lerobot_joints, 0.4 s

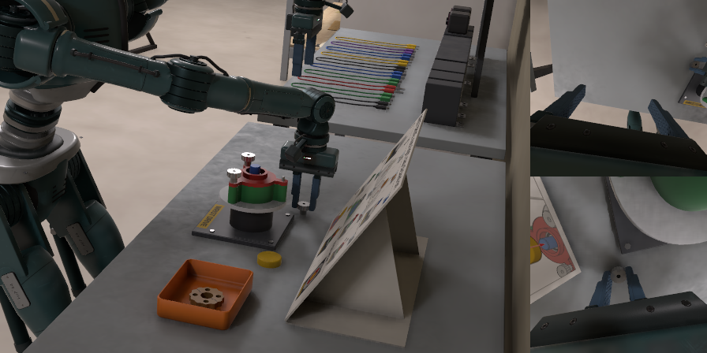R joints 80 -11 -101 42 -90 77 -37, 529 77 846, -1 0 -100, -100 -3 1, 25. L joints 112 66 -102 101 -80 97 -145, 440 352 1062, 0 0 -100, 0 -100 0, 110. Torso joints 405. Base. Camera 841 -1533 1540, -22 90 -37, 96 27 8
{"right_j1.pos": 79.9, "right_j2.pos": -11.2, "right_j3.pos": -100.9, "right_j4.pos": 42.2, "right_j5.pos": -89.6, "right_j6.pos": 77.0, "right_j7.pos": -37.4, "right_grip.pos": 23, "left_j1.pos": 112.3, "left_j2.pos": 66.1, "left_j3.pos": -101.8, "left_j4.pos": 101.1, "left_j5.pos": -79.6, "left_j6.pos": 96.8, "left_j7.pos": -145.3, "left_grip.pos": 100, "t1.pos": 404.7, "forward.pos": 0.0, "left.pos": 0.0, "turn_left.pos": 0.0}

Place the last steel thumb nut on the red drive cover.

{"right_j1.pos": 87.4, "right_j2.pos": -8.7, "right_j3.pos": -97.3, "right_j4.pos": 48.4, "right_j5.pos": -86.8, "right_j6.pos": 83.5, "right_j7.pos": -68.8, "right_grip.pos": 12, "left_j1.pos": 112.4, "left_j2.pos": 66.1, "left_j3.pos": -101.8, "left_j4.pos": 101.1, "left_j5.pos": -79.6, "left_j6.pos": 96.8, "left_j7.pos": -145.3, "left_grip.pos": 100, "t1.pos": 404.7, "forward.pos": -0.2, "left.pos": 0.0, "turn_left.pos": 0.0}
